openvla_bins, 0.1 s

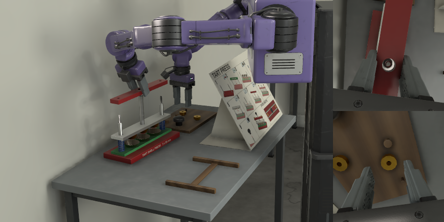R 66 -35 2260, 4 95 30, -76 -17 63, 46. L -90 -70 1916, 28 72 63, 83 15 -54, 36. Base. Camera 723, -4 -95 -30

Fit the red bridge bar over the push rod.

128 128 128 128 128 128 126 128 131 130 128 128 128 1 128 128 128
